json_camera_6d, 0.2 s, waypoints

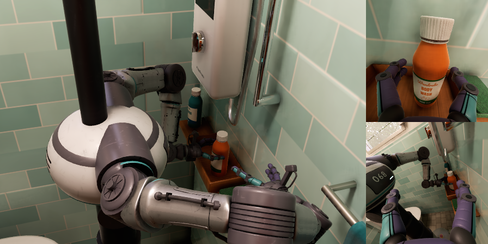R 154 104 800, -43 -47 77, 86 6 51, 83, tips 0 -50 96, 8 49 97, -8 49 97. L 108 86 1166, 95 -3 32, 28 55 -78, 66, tips 0 42 95, 8 -35 97, -8 -35 97. Camera 844, 3 -82 -58
{"right": {"position": [0.154, 0.104, 0.800], "rotation": [0.292, -0.879, -0.376, 0.855, 0.064, 0.515], "gripper": 0.083, "thumb": [0.000, -0.050, 0.096], "index": [0.008, 0.049, 0.097], "middle": [-0.008, 0.049, 0.097]}, "left": {"position": [0.108, 0.086, 1.166], "rotation": [0.155, -0.831, -0.534, 0.278, 0.555, -0.784], "gripper": 0.066, "thumb": [0.000, 0.042, 0.095], "index": [0.008, -0.035, 0.097], "middle": [-0.008, -0.035, 0.097]}}

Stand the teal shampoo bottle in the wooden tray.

{"right": {"position": [0.153, 0.104, 0.800], "rotation": [0.292, -0.879, -0.376, 0.855, 0.064, 0.514], "gripper": 0.083, "thumb": [0.000, -0.050, 0.096], "index": [0.008, 0.049, 0.097], "middle": [-0.008, 0.049, 0.097]}, "left": {"position": [0.078, 0.085, 1.158], "rotation": [0.154, -0.832, -0.533, 0.283, 0.554, -0.783], "gripper": 0.071, "thumb": [0.000, 0.042, 0.096], "index": [0.008, -0.040, 0.097], "middle": [-0.008, -0.040, 0.097]}}
